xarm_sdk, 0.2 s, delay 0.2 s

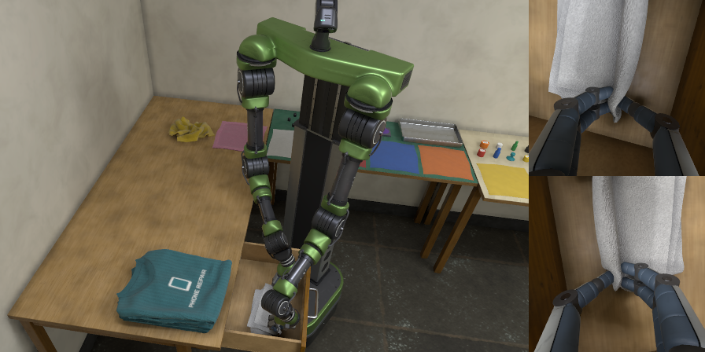R 323 147 648, 30 6 -95, 49 -87 10, 6, tips 0 -11 143, 12 13 146, -12 11 145. L 454 227 647, -7 -29 -96, -54 82 -21, 3, tips 0 8 142, 12 -13 145, -12 -11 145. Base. Camera 1186 646 2113, -61 -45 -65, -62 78 5
right.set_servo_cartesian([322.8, 147.2, 648.5, 173.9, -16.9, 31.2])
right.set_gripper_position(42)
right.move_thumb(0.0, -11.1, 143.1)
right.move_index(11.5, 13.0, 145.8)
right.move_middle(-11.5, 11.4, 144.9)
left.set_servo_cartesian([454.4, 226.6, 646.6, -167.9, -12.1, -149.0])
left.set_gripper_position(21)
left.move_thumb(0.0, 8.2, 141.8)
left.move_index(11.5, -12.5, 145.3)
left.move_middle(-11.5, -11.4, 144.8)
base.move(0.0, 0.0, 0.0)

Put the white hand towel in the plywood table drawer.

right.set_servo_cartesian([326.3, 143.4, 647.0, 173.4, -17.4, 31.3])
right.set_gripper_position(0)
right.move_thumb(0.0, 7.2, 133.8)
right.move_index(11.5, -2.5, 138.8)
right.move_middle(-11.5, -2.2, 138.8)
left.set_servo_cartesian([458.4, 224.1, 645.3, -167.6, -11.5, -149.1])
left.set_gripper_position(0)
left.move_thumb(0.0, -7.2, 134.2)
left.move_index(11.5, 3.2, 138.3)
left.move_middle(-11.5, 2.4, 138.6)
base.move(-0.2, 0.1, 0.0)
